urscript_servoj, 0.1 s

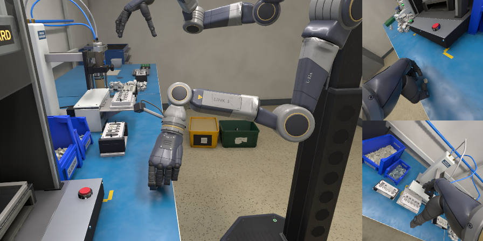R joints 24 87 -56 83 51 -99 45, 587 -112 365, 0 0 -100, 100 0 0, 96, tips 15 -12 123, 21 106 124, 4 106 125, -13 107 122, -28 104 102. L joints 18 25 -32 76 -24 -88 88, 544 283 13, 13 -4 -99, -27 -96 0, 11, tips 17 -28 106, 17 -66 108, 6 -43 74, -10 -40 66, -21 -39 60. Torso joints 667. Camera 541 852 413, -10 -92 -37, -99 11 -1
servoj([0.4142, 1.5103, -0.9810, 1.4561, 0.8918, -1.7247, 0.7822]) # right
rq_move(0) # right
set_thumb([0.015, -0.012, 0.123]) # right
set_index([0.021, 0.106, 0.124]) # right
set_middle([0.004, 0.106, 0.125]) # right
set_ring([-0.013, 0.107, 0.122]) # right
set_little([-0.028, 0.104, 0.102]) # right
servoj([0.3226, 0.4327, -0.5566, 1.3351, -0.4127, -1.5329, 1.5344]) # left
rq_move(225) # left
set_thumb([0.017, -0.028, 0.106]) # left
set_index([0.017, -0.066, 0.108]) # left
set_middle([0.006, -0.043, 0.074]) # left
set_ring([-0.010, -0.040, 0.066]) # left
set_little([-0.021, -0.039, 0.060]) # left
set_torso([0.667])

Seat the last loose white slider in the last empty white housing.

servoj([0.3163, 0.4286, -0.5562, 1.3065, -0.4167, -1.5077, 1.5541]) # left
rq_move(224) # left
set_little([-0.021, -0.040, 0.060]) # left
